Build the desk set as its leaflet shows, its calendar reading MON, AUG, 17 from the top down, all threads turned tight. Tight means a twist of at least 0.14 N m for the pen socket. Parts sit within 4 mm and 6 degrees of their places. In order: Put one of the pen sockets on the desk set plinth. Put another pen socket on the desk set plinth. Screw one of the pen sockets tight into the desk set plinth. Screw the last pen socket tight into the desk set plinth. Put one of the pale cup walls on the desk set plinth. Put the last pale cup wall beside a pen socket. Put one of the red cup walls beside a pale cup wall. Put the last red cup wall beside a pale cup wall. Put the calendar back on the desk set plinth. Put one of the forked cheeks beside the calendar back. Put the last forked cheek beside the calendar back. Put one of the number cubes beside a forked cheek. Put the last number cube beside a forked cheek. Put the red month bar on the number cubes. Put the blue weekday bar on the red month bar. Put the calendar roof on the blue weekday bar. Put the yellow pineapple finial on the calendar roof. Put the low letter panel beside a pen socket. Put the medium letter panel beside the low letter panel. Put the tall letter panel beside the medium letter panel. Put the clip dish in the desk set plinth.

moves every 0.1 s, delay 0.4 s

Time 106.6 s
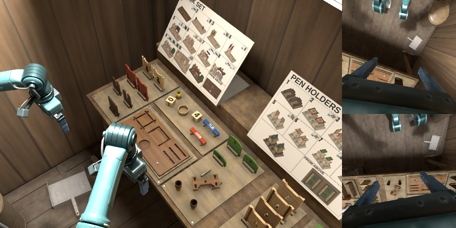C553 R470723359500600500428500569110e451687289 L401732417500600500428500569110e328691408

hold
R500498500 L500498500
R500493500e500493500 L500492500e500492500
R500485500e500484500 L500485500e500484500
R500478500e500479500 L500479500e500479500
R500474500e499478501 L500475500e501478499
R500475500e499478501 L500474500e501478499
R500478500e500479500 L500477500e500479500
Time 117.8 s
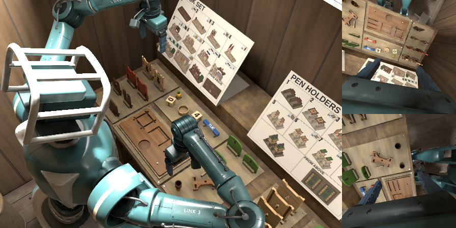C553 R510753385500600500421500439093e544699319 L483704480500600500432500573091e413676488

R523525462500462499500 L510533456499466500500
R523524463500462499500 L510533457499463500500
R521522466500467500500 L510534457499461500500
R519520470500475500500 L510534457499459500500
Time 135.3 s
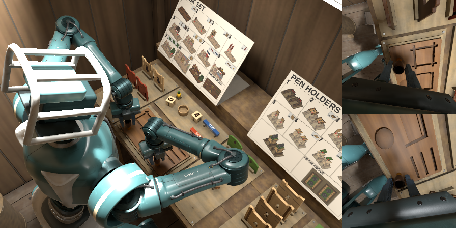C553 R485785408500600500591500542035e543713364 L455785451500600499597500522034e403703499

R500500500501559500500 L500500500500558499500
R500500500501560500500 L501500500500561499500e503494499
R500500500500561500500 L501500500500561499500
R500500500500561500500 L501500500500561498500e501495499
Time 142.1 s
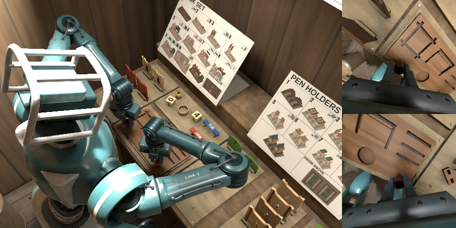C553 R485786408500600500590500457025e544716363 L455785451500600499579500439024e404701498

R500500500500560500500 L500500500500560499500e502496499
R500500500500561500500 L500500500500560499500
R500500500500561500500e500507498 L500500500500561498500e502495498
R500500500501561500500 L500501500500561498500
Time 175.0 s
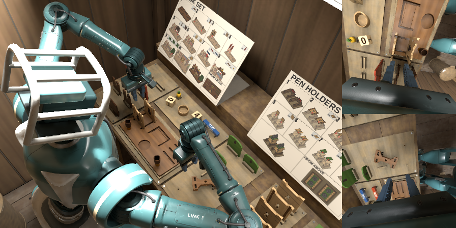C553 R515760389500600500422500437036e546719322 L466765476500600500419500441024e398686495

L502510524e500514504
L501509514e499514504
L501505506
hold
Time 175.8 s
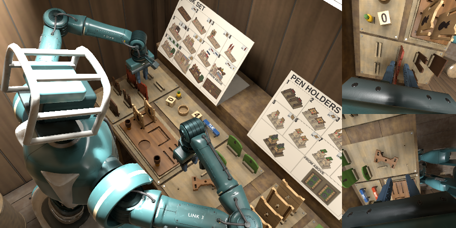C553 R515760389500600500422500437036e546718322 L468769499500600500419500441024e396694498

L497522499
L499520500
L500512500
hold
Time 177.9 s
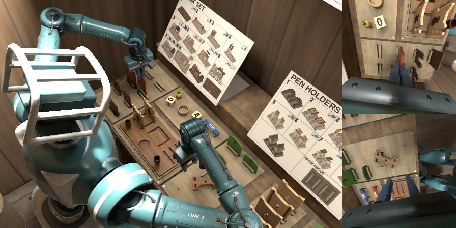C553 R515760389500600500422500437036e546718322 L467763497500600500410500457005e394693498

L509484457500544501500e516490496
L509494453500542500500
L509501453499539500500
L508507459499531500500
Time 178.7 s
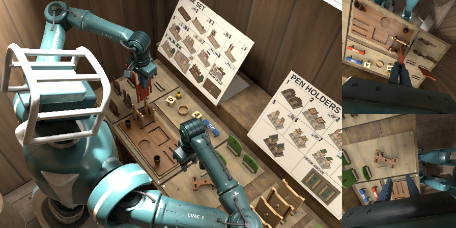C553 R515760389500600500422500437036e546718322 L473745464500600501432500574005e405684493

L500503499500500500500
L500500500
hold
L500500500
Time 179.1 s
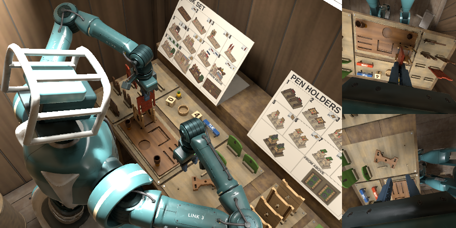C553 R515760389500600500422500437036e546718322 L475750456500600500442500581005e410685493

L500504501
L500508501e501500500
L500510501
L500508500
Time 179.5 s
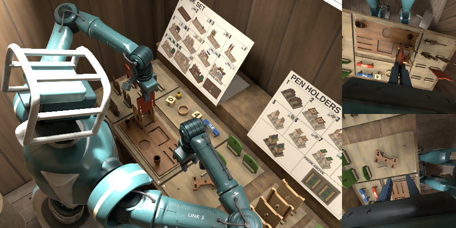C553 R515760389500600500422500437036e546718322 L475750456500600500441500581005e411685493

L500506500
L500502500
hold
hold
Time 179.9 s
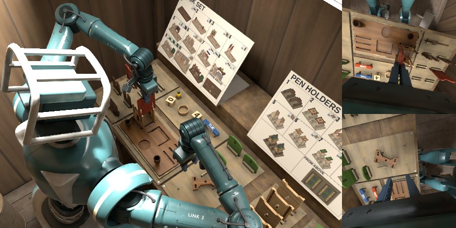C553 R515760389500600500422500437036e546718322 L475754457500600500441500581005e411686493

L500512500
L500524500
L500531500
L500533500
L500531500e506512502
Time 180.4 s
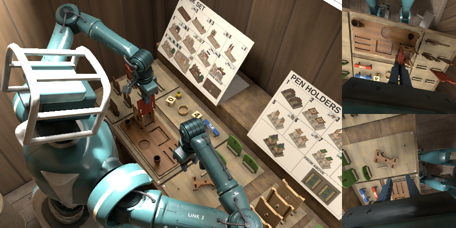C553 R515760389500600500422500437036e546718322 L475755457500600500441500581005e412687493

L500525500e505509501
L500518500e503506501
L500513500
L500510500
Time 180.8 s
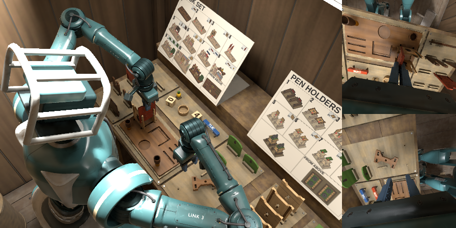C553 R515760389500600500422500437036e546718322 L475769457500600500441500581005e415693495

L500509500
hold
hold
hold
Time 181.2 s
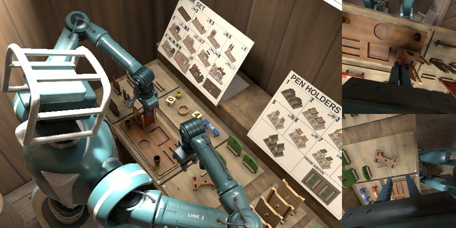C553 R515760389500600500422500437036e546718322 L475775457500600500441500581005e416695495

L499503500499500500519
hold
hold
hold
hold
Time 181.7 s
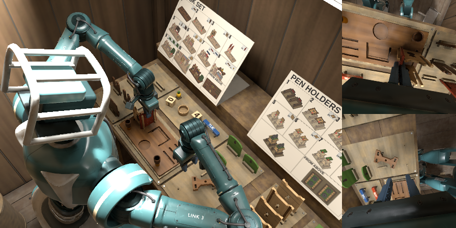C553 R515760389500600500422500437036e546718322 L475777457500600500441500581005e416696495

hold
L501493501
L501482501
L498473506500497500500
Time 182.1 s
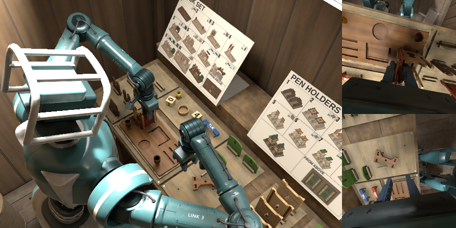C553 R515760389500600500422500437036e546718322 L475778457500600500441500581024e416696495

L494469515501492500500
L490473528500482500500
L486483541500471500500
L483491549500462501500e465498504
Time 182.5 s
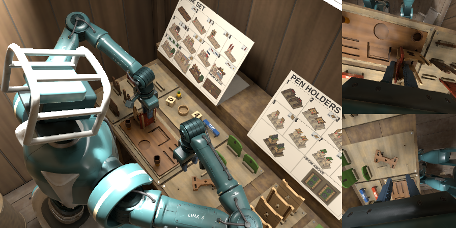C553 R515760389500600500422500437036e546718322 L475773457500600500441500581024e414694495

L482496552500457501500e467501503
L482499552500454500500e469503502
L482502551500453500500
L482504551501454500500
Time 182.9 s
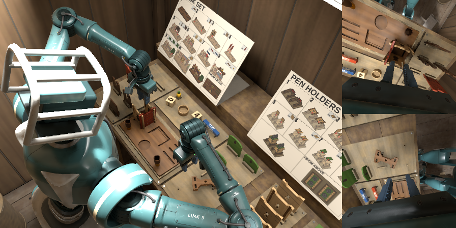C553 R515760389500600500422500437036e546718322 L470763471500600500418500557024e400691497

L482506551501457501500
L483508547501463501500
L486509541501472500500e492504500
L489510533501482500500
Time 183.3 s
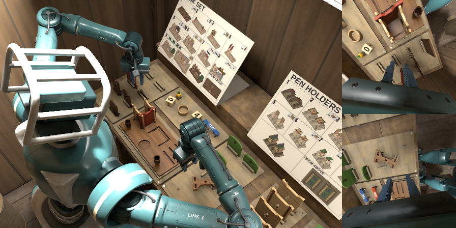C553 R515760389500600500422500437036e546718322 L462763493501600499400500492024e388694498

L493510523501491500500
L495509514
L498505506
hold
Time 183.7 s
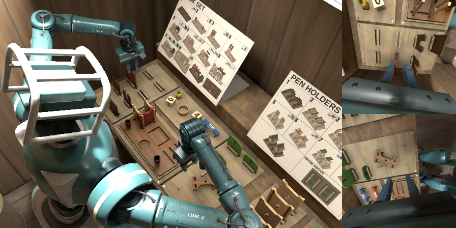C553 R515760389500600500422500437036e546718322 L456766510500600500415500448024e384696498

L500500500500500500500
hold
L499505499
L498513498500499499500
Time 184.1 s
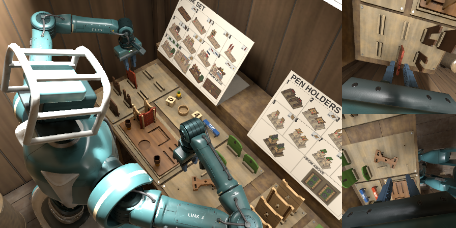C553 R515760389500600500422500437036e546718322 L454769517500600500419500441024e383697498

L497520498
L498522499
L500516500
L501508500
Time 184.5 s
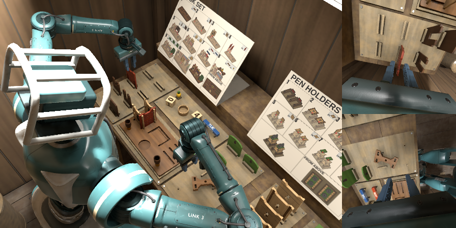C553 R515760389500600500422500437036e546718322 L453772517500600500419500441024e383698498

hold
hold
hold
L500500500500500500476
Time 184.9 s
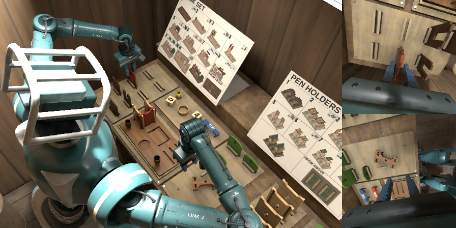C553 R515760389500600500422500437036e546718322 L453779517501600500420501440024e384701499

hold
hold
hold
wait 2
L500494499
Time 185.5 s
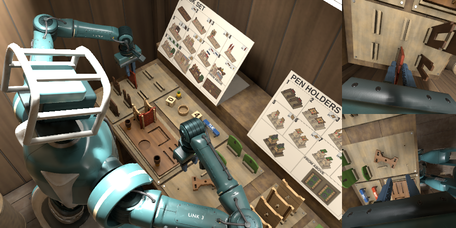C553 R515760389500600500422500437036e546718322 L453779517501600500420501440013e384701499

L500483498
L503473490500507500500
L507467475500520500500e499485497
L511466464500533501500
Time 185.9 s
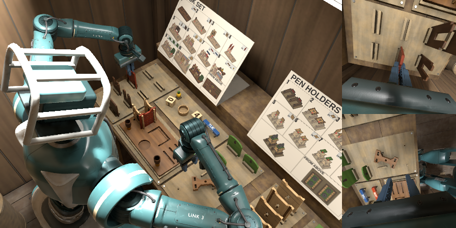C553 R515760389500600500422500437036e546718322 L453778517500600500420501440005e383701499

L512468458500543501500
L512471457499548500500
L512474457499549500500e510489498
L513476456500549500500e515486497
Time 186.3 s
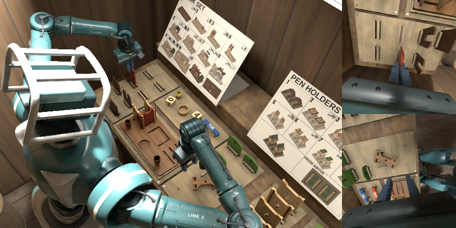C553 R515760389500600500422500437036e546718322 L454768512501600500412501452005e382697498

L513478455500549500500e518486497
L512482455500544501500e521487497
L511487459500535501500
L510496467499524500500
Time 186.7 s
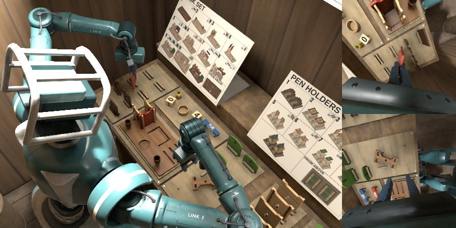C553 R515760389500600500422500437036e546719322 L460754491501600500404500527005e387690496

L507506477499512500500
L504509486499504500500
L502505494500501500500
hold
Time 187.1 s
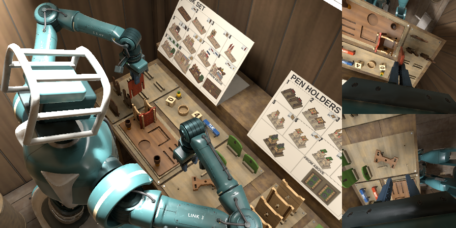C553 R515760389500600500422500437036e546718322 L465747473500600501435499576005e395686495

hold
hold
L499504501
L499508501
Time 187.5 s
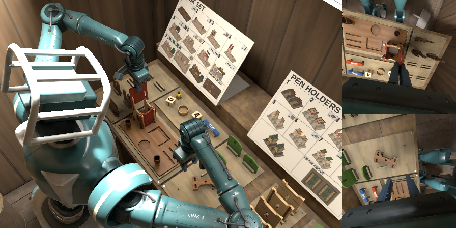C553 R515760389500600500422500437036e546718322 L467750468500600500441500581005e398686495

L499510500
L500509500
L500505500
hold
L500500500
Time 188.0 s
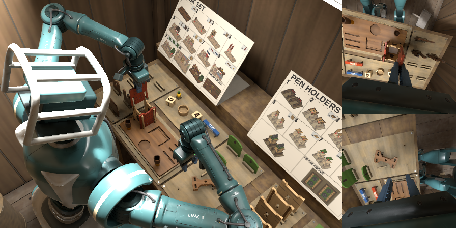C553 R515760389500600500422500437036e546718322 L467752468500600500441500581005e398687496

hold
hold
L500512500
L500524500
L500532500499500500500e504510503
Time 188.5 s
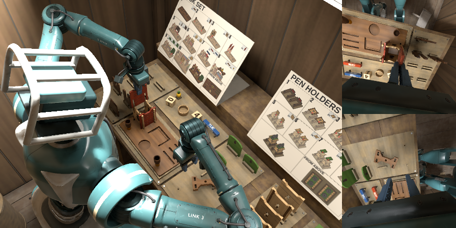C553 R515760389500600500422500437036e546718322 L467754468500600500441500581005e398688496

L500533500
L500530500
L500525500
L499518500
